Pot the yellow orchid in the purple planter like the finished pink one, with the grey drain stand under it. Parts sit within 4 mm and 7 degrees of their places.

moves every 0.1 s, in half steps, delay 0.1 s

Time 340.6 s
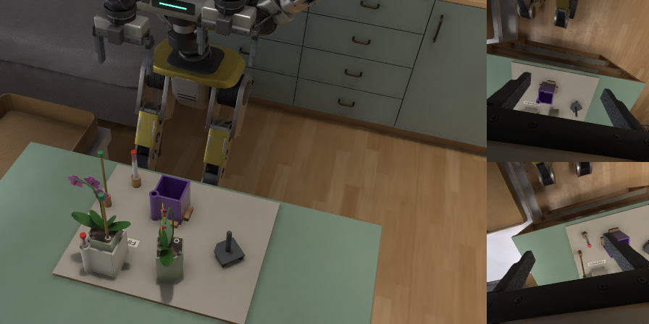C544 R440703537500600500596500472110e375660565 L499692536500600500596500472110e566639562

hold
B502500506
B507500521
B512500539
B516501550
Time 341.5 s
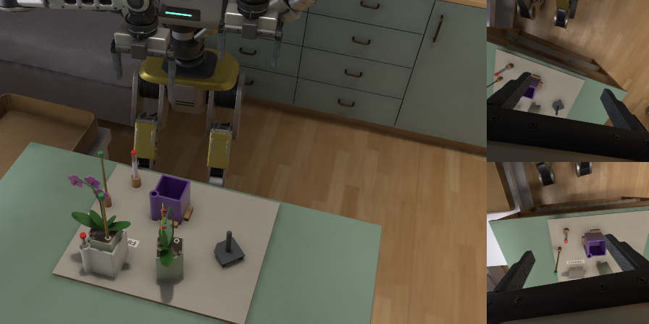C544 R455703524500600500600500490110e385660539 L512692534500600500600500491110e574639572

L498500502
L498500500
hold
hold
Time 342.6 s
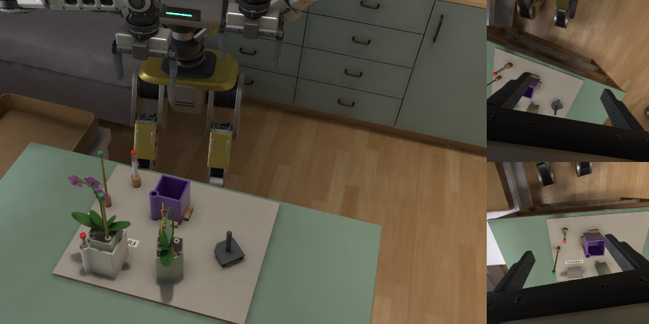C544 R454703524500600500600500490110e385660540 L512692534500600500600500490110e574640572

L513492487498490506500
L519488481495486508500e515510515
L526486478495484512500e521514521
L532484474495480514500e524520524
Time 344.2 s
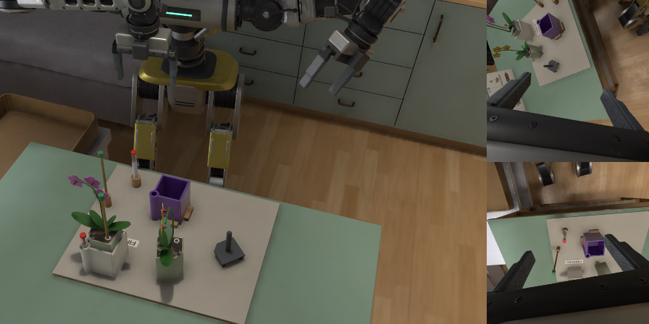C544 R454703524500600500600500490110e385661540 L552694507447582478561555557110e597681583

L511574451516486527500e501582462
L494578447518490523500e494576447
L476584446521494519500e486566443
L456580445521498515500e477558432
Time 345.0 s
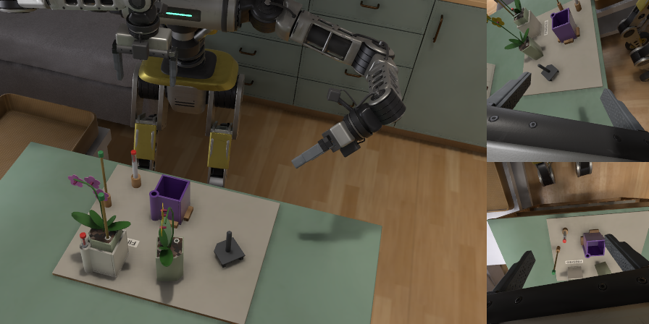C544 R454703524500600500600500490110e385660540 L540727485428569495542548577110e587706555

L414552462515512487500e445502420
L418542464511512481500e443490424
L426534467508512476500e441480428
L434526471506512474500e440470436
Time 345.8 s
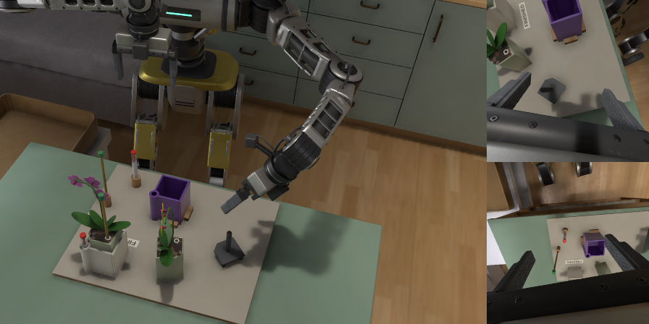C544 R454703524500600500600500490110e385661540 L509742470457589515566520573110e561696526

Re498498500 L480492473490504469500e450456472
L488486471490502471500e453458479
L494484472490502471500e455462483
L498480476490502475500e461460487
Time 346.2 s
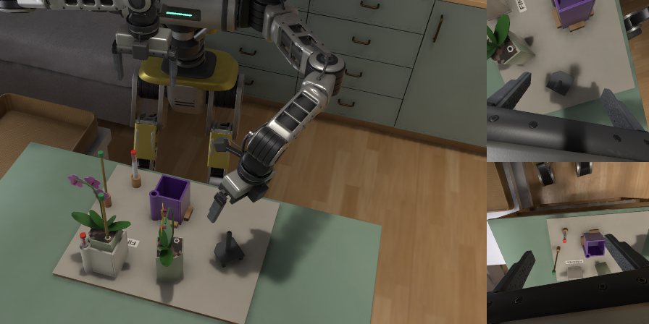C544 R454703524500600500600500490110e385660540 L505739463479597510571508570110e550687521

L500478478490500477500e466466492
L501478480489500481500e472476492
L501482482491500485500e478478496
L503486486495500488500e482482501
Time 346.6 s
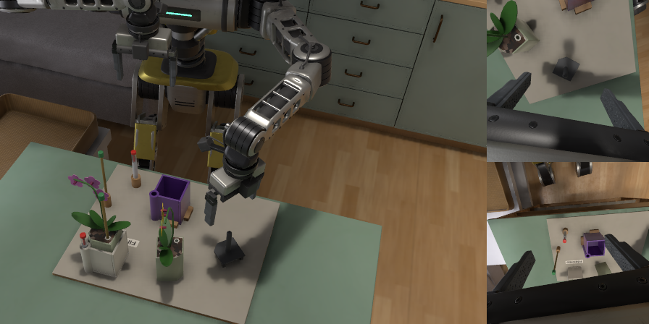C544 R454703524500600500600500490110e385660540 L505735459495600503572502569110e544680520

L503490492497500492500e488488499
hold
L500500500
hold
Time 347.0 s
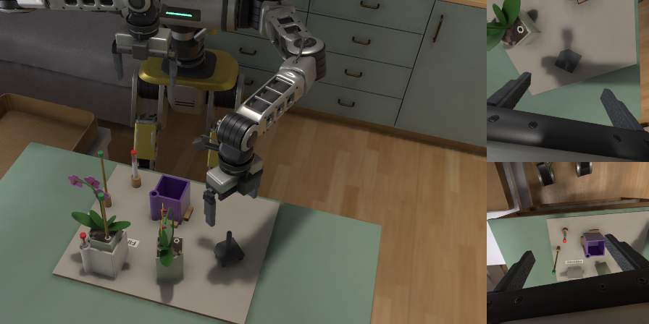C544 R454703524500600500600500490110e385660540 L506733457500600500572500569110e542679519

hold
R488520495500514500489 L500518500500500500464
R477542488500530500469 L500538500500500500460
R465564480500544500500 L500552498500500500460
R458578475500554500477 L500554500500500500462
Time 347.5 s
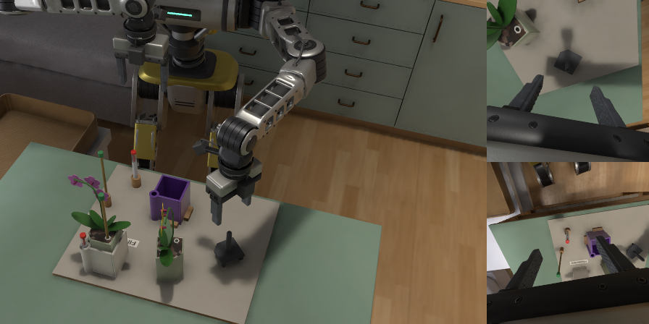C544 R451709522500600500597500475079e380664540 L506739457500600500572500569056e542682519

R452590473500562500500 L500548500
R452592473500564500485 L500536500
R456582477500558500500e469530510 L500518500
R461570481500550500491 L500506500
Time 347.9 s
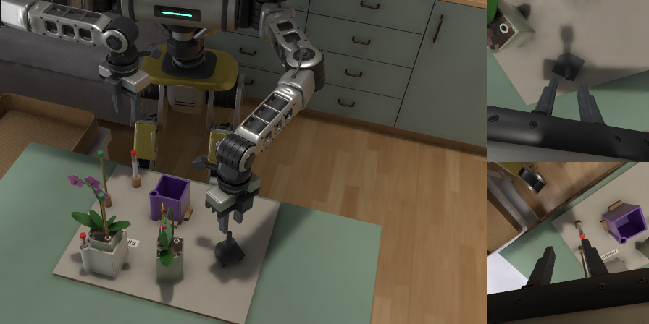C544 R440729517500600500576500434041e372673542 L506748457500600500572500569032e543686519

R471554484498538500500 L500500500
R479538488498526500500
R488518493500514500500
R498506498
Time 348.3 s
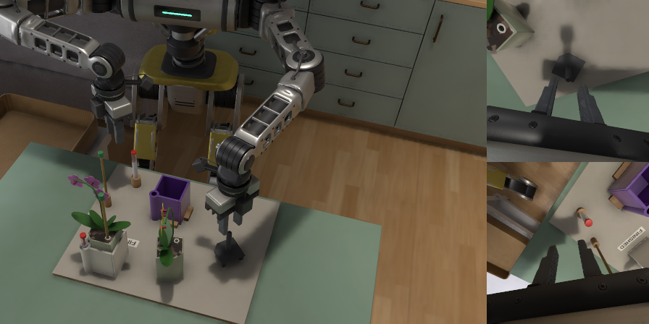C544 R434739514500600500556500417032e369676543 L506748457500600500572500569032e543686519

hold
hold
L500516502
L498532502500500500494
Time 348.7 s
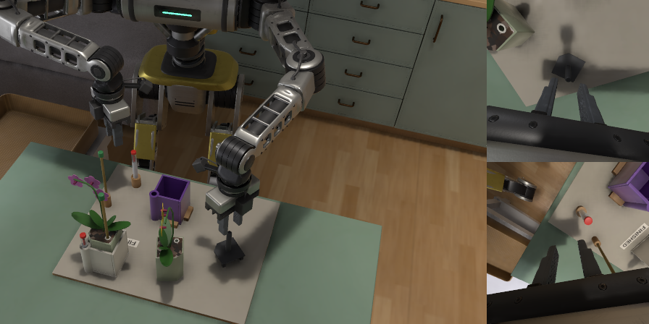C544 R435740513500600500555500417032e369677543 L506748457500600500572500569032e543687519

L500544502
L500544500500500500492
L500540500
L500530500
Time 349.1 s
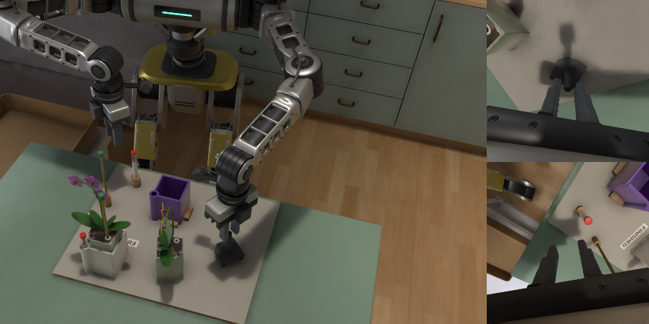C544 R435740513500600500556500417032e369676543 L506758457500600500572500569022e542691518

L500516500
hold
hold
L500500500500500500478
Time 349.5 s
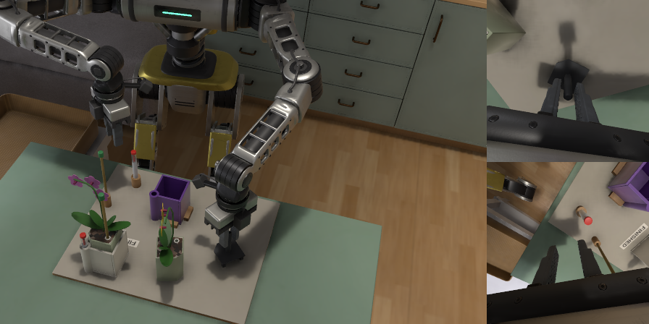C544 R435740513500600500556500417032e369676543 L506761457500600500572500569022e542692518

hold
hold
hold
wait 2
L498480502500494500500
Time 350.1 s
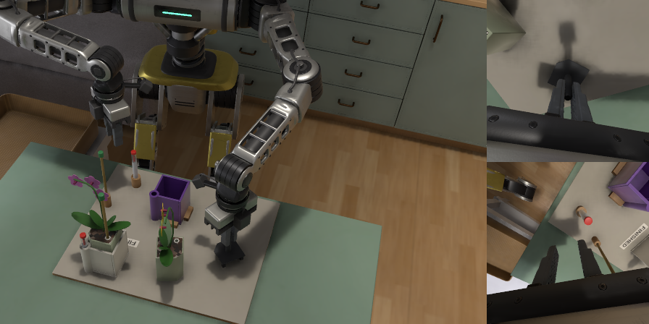C544 R435740513500600500556500417032e369676543 L506761457500600500572500569011e542692518

L494458506500488500500
L483442515500482500500
L472434526500474500500
L462432533500470500500
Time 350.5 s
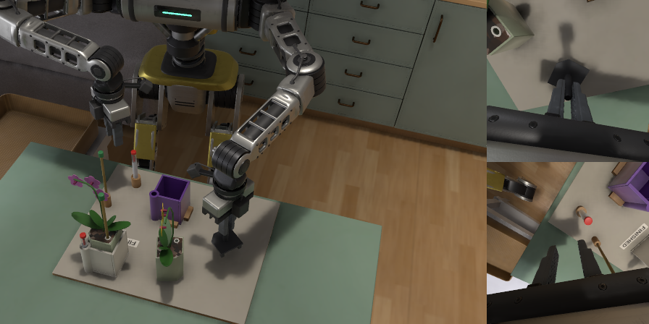C544 R435740513500600500556500417032e369676543 L503751460500600500564500577011e543688519

L455436539500468500500e502456506
L451442543500466500500e498458506
L449450547502466500500e494464506
L447460548502466500500
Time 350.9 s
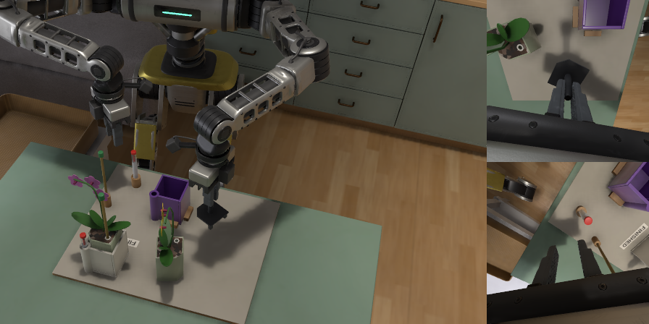C544 R435740513500600500556500417032e369676543 L493737469500600500543500590011e544679520

L445472548500466500500
L440486552500466500500
L438498554500466500500
L442506550500470500500
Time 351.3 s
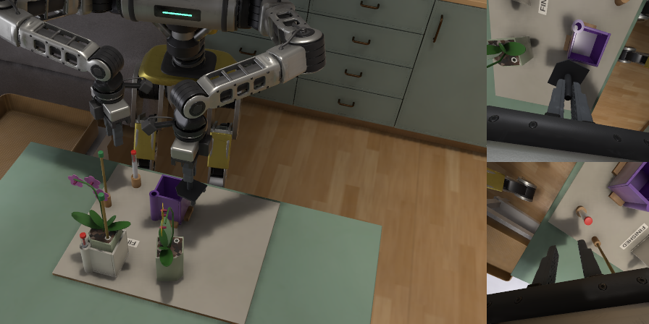C544 R435740514500600500556500417032e369676543 L480733480500600500519500598011e541674520

L451514543500474502500
L468522530502480502500
L481524517502488500500
L491514507
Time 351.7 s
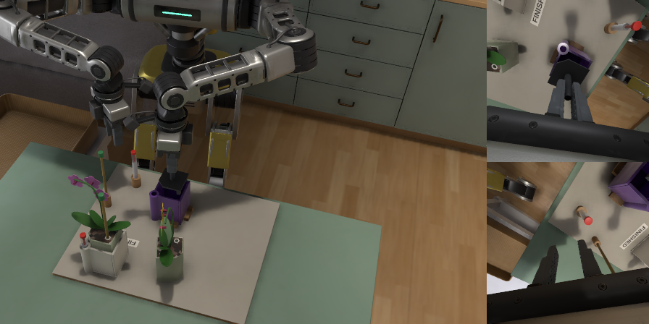C544 R435740513500600500556500417032e369676543 L471737488500600500501500600011e536674519

L498504502
hold
hold
L500506500
L500512500
